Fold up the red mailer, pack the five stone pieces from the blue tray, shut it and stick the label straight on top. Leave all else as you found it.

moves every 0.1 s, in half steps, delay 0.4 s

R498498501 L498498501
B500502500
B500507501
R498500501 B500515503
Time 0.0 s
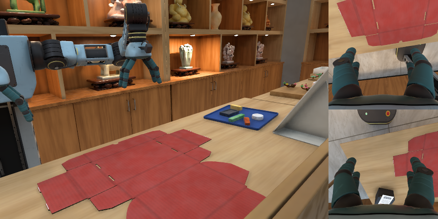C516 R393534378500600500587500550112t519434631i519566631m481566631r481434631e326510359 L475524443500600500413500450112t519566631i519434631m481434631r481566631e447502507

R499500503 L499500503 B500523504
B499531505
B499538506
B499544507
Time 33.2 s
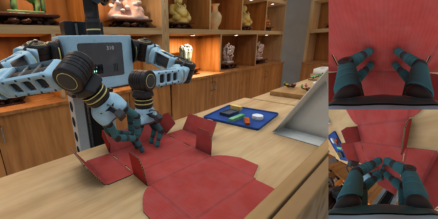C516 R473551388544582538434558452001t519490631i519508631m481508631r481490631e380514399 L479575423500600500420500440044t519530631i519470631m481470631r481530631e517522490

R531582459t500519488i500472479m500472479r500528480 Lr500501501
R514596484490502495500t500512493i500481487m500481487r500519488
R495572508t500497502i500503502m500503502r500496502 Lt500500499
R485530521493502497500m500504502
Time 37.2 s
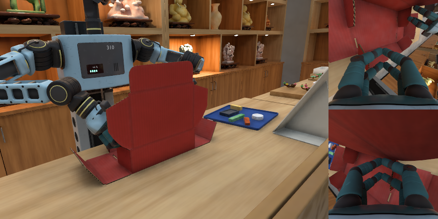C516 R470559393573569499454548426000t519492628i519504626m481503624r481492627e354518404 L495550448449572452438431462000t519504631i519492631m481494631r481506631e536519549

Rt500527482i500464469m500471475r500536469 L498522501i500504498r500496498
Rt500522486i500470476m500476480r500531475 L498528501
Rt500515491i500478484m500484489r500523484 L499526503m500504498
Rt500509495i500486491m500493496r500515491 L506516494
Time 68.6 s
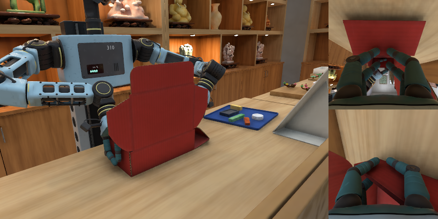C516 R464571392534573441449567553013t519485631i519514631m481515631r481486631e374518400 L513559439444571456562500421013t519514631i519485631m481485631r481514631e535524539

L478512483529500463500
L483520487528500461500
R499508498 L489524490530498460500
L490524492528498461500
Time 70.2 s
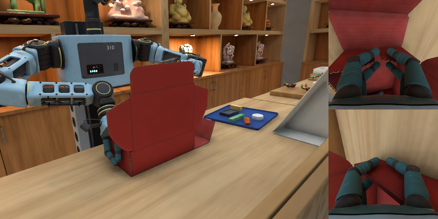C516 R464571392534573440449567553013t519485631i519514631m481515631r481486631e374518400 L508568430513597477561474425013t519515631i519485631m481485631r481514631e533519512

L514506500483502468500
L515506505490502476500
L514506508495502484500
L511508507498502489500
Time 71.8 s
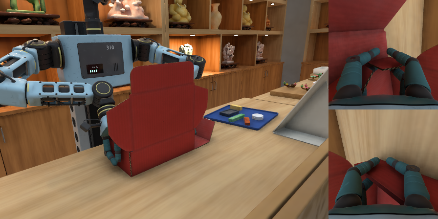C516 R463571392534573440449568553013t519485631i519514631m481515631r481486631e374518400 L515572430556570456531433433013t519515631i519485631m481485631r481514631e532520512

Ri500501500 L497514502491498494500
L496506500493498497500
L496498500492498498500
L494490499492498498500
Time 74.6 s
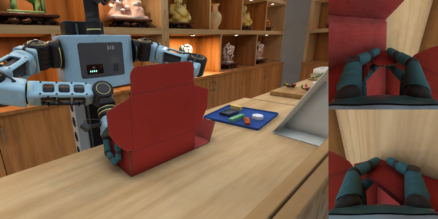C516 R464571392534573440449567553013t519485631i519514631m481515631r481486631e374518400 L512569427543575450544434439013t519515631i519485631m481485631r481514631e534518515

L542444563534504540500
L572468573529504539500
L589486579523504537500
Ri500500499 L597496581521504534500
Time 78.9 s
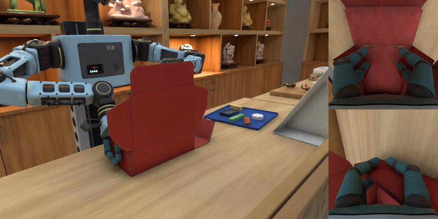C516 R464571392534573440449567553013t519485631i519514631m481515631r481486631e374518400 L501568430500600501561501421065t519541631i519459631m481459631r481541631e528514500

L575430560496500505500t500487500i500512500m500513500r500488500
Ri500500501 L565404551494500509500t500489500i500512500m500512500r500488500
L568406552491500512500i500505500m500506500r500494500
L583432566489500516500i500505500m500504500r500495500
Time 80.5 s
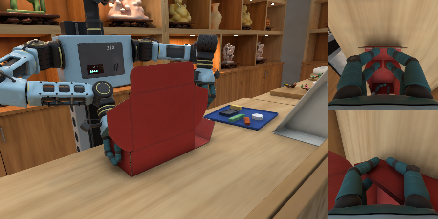C516 R464571392534573440449567553013t519485631i519514631m481515631r481486631e374518400 L529549451489599491561500421013t519515631i519486631m481486631r481514631e539507531

L496616500516500481500e496528472
Ri500500501 L483586487514500482500
L478550483
L468514475497500502500
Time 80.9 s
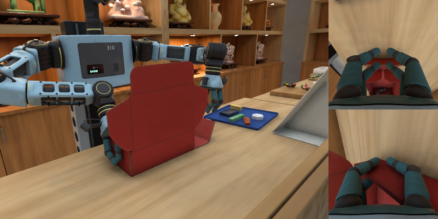C516 R464571392534573440449567553013t519485631i519514631m481515631r481486631e374518400 L540561460487599489562500422013t519515631i519486631m481486631r481515631e539510542

L456496466490500511500
L450496461495500503500
L451502462503500493500
L464506473507500489500
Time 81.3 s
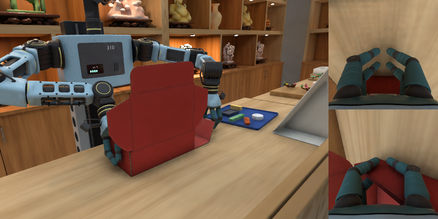C516 R464571392534573440449567553013t519485631i519515631m481515631r481486631e374518400 L538575459495600497562500422013t519515631i519486631m481485631r481515631e539513536

L478500483504500495500
L489488493492500510500
Ri500500499 L492476495480500524500
L492466495474500535500
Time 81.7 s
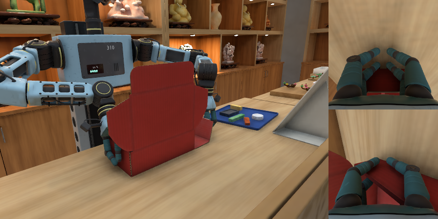C516 R464571392534573440449567553013t519485631i519515632m481515631r481486631e374518400 L530575452494600495562500421013t519515631i519486631m481485631r481515631e538515530

L488462491469500538500
L483460487469500538500
L477462482469500538500
L470464479470500540500
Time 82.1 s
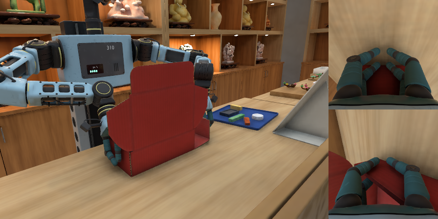C516 R464571392534573440449567553013t519485631i519514631m481515631r481486631e374518400 L528573451488599490562500422013t519515631i519486631m481486631r481515631e538515534

L467470473470500540500
L462474469473500536500
Ri500500501 L458476467474500530500
L456480466482500523500
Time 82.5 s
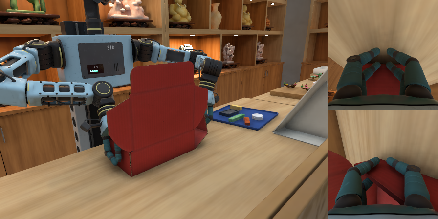C516 R464571392534573440449568553013t519485631i519514631m481515631r481486631e374518400 L525566448466590473562500421013t519515631i519486631m481486631r481515631e538515540

L457482468487500517500
Rt499501501 L464484473488500515500
L470484479490500514500
L471488480498500501500
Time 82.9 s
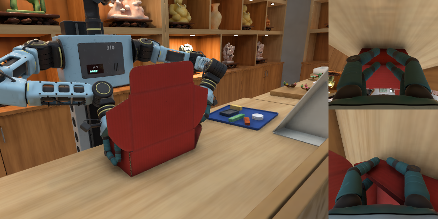C516 R464571392534573441449567553013t519485631i519515631m481515631r481486631e373518400 L518562443450577460562500421013t519515631i519486631m481486631r481515631e537518541

L468492475512500485500
Rt501500499 L467498473523500472500
Ri500500499 L472502477525500468500e504476439
L482502486519498474500
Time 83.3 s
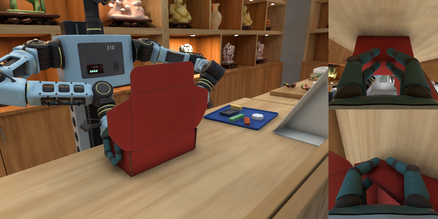C516 R464571392534573440449568553013t518486632i519515632m481515631r481486631e374518400 L512559438443569455562500421013t519515631i519486631m481486631r481515631e537519539

hold
hold
hold
hold
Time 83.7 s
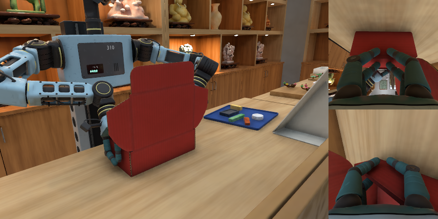C516 R464571392534573440449567553012t519486631i519514631m481515631r481486631e374518400 L507558435454581464562500421013t519515631i519486631m481486631r481514631e538516530

L492512495509500488500m500499500
L489522493520500476500
L488528491527500467500
Ri500500501 L490528492529500463500
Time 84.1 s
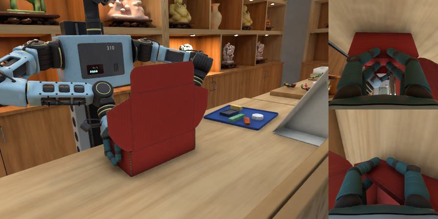C516 R464571392534573440449567553012t519486631i519514631m481515631r481486631e374518400 L507558434458584466562500422013t519515631i519486631m481486631r481514631e538515529

L490526492529500463500i500499500r500501500
L491526494528500461500
L496524490515498460500
L502522487500496458500
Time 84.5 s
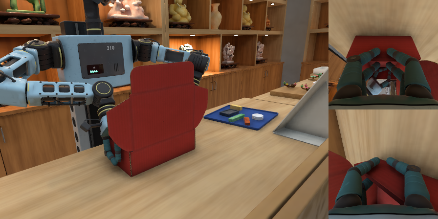C516 R464571392534573440449567553012t519486631i519514631m481515631r481486631e374518400 L506561434467590474562500422012t519515631i519486631m481485631r481514631e537514523

L505516485484494456500
L508510486475496456500
L509508485472496459500
L510508486472498459500
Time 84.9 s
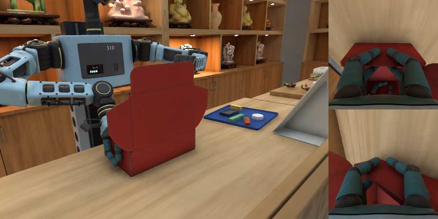C516 R464571392534573440449567553012t519486631i519515632m481515631r481486631e374518400 L506565433487598488562498422012t519514631i519486631m481485631r481514631e535512513

Ri500500499 L513510487472498459500
L514510489472500459500m500502500
Rt499499500 L516512492474500458500
Rt499499501 L520512495476500458500i500502500
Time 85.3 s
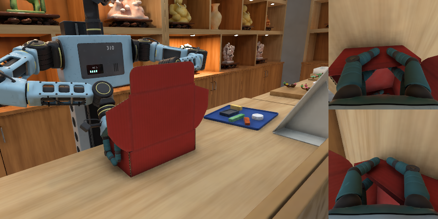C516 R463571392534573440449567553012t519486631i519515632m481515631r481486631e374518400 L507567430512597477561474425014t519514631i519484631m481484631r481515631e534511511

L521512499483500466500m500502501
L521512503489500474500
L521510508494500483500
L519512512499500487500m500499501
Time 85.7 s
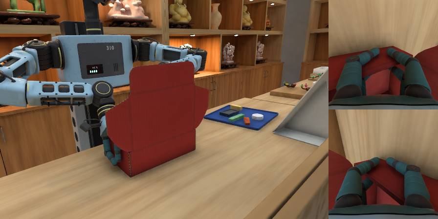C516 R463571392534573440449567554012t519486631i519514631m481515631r481486631e374518400 L509568428533586462551450431014t519515631i519484631m481485631r481515631e534512511

Rt500501499 L515516509502500485500m500498501
L512522509504498483500m500497501
L511522507504500481500m500495501
L511524507503500479500i500499500m500493502
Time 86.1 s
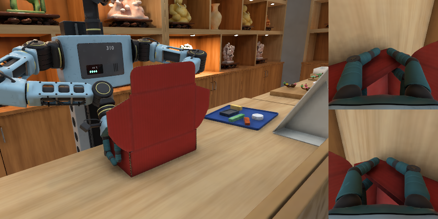C516 R463571392534573441449567554013t518485632i519514631m481515631r481486631e374518400 L512569428546576455542437435012t519515631i519486631m481488631r481515631e534513511

L511524507502502480500m500492502
L510526508496502482500m500492502
L509528506488504489500m500491503
L507528507481502493500m500490503e504510514
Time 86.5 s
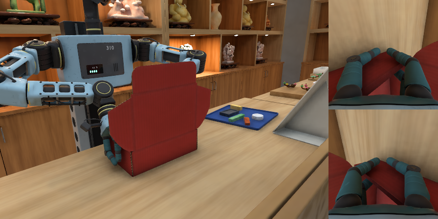C516 R464571392533573440449567554012t518486631i519515631m481515631r481486631e375518400 L513570429553573456536434434012t519515631i519486631m481490630r481515631e533514509

L506530506478502499500
L505530504479500501500m500491502
L505528504481500500500
L507526503m500501499
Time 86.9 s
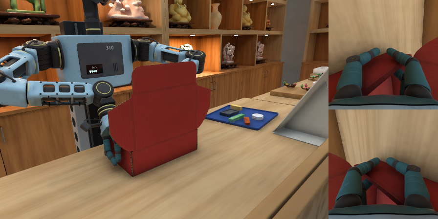C516 R464571392533573440449567554012t518486631i519515631m481515631r481486631e375518400 L513570429556571457532434432013t519515631i519485631m481489630r481515631e532514508

L507520503487502494500i500501500m500505499
L506514501490502495500
L504504500489500497500m500504499
L503496498489500497500
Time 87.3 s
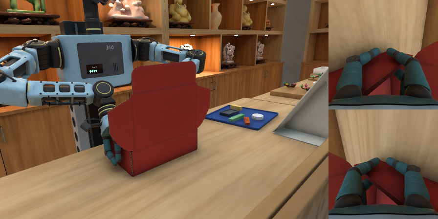C516 R464571392533573440449567554012t518486631i519515631m481515631r481486631e375518400 L513571429551573454537433435013t519515631i519485631m481480633r481515631e533514510

L502496499
hold
hold
Li500499500
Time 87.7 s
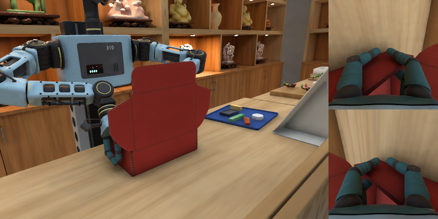C516 R464571392533573441449567554012t518486631i519515631m481515631r481486631e374518400 L513571429549574455539435435012t519515631i519486631m481484632r481515631e533514511

hold
L501502502
L503502498497502502500
L508504495495506508500
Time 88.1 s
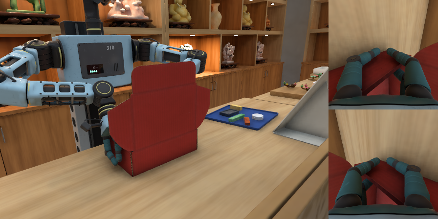C516 R464571392534573441449567554012t518486631i519515631m481515631r481486631e374518400 L513570428550572452539432438012t519515631i519486631m481485631r481515631e534514511

L509502492494506513500
L505494492494504518500
L500474496501502521500
L495448503512500523500
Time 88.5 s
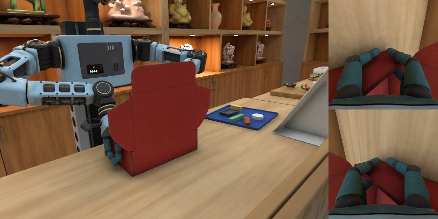C516 R464571392534573440449567554012t518486631i519515631m481515631r481486631e374518400 L513570428548572451539432438013t519515631i519485631m481485631r481515631e534514512

R499508494499500494500 L491426508520500525500
R504506488504500491500 L486416516526500524500
R508500486508502490500 L483412518529500524500
R510492489513500490500 L482412521531500523500
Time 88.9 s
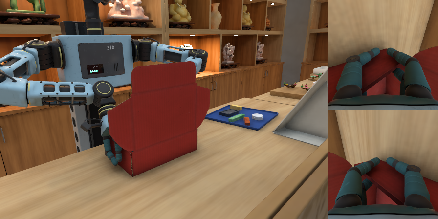C516 R464571392534573441449567554012t518486631i519515631m481515631r481486631e374518400 L514568427540576450545435438013t519515631i519485631m481485631r481515631e535513515

R505474497517500494500 L492426529530506521500
R499446506523500502500 L511452540530516519500
R492424514528502511500 L530478552531524516500
R488414519530500519500 L540494557531528516500e512486538
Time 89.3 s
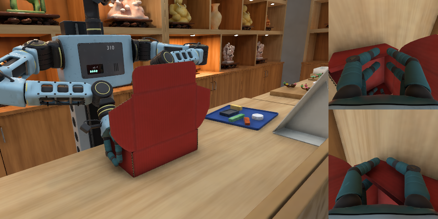C516 R465571391536574443451567557012t518486631i519515631m481515631r481486631e373518400 L511555430529588462553452430013t519515631i519485631m481485631r481515631e536506515

R488412522532500520500e515452490 L544500560531528516500
R484412524531500523500 L543500558528528515500
R465422519531500523500t500487500i500512500m500512500r500488500 L543498558528528515500
R435444512535498526500t500481500i500518500m500518500r500481500 L543498558530528514500
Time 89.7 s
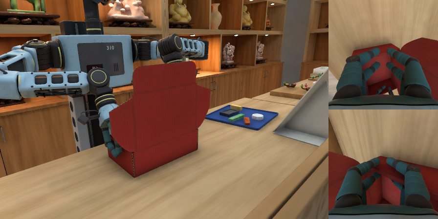C516 R464560392532583455450555567013t518486631i519515631m481515631r481486631e372512399 L514547438515596478548473417013t519515631i519485631m481485631r481515631e538501519

R407462502536500527500 L549500552525540510500t500510500i500490500m500490500r500510500
R392474497536500527500i500510500 L557504542518560506500
R388478494536500527500r500496500 L567506536508578502500t500508500
R388478494536500527500 L573508534503588501500
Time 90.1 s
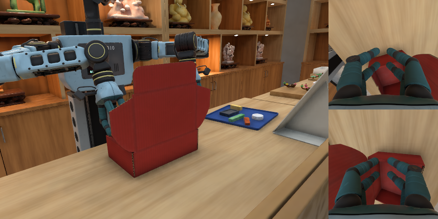C516 R459548395521594471444535575032t518475631i519523631m481524632r481477631e372505398 L522547448503600493535492407013t519515631i519485631m481485631r481515631e539500526

R406482497531500523500 L577508532501592497500
R441488499 L577508532499592498500
R472496501510500508500 L576508531499592498500
L577508532499592498500
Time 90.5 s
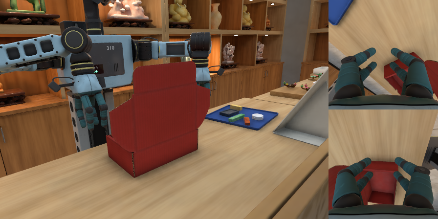C516 R443544395508599489441514579049t518467631i519533631m481533631r481467631e364503398 L531548454499600500503500400032t519524631i519476631m481476631r481524631e540500529

R498500501 L577508532501592497500
L577506532501594497500
L576506531499592498500
L576506531500592500500
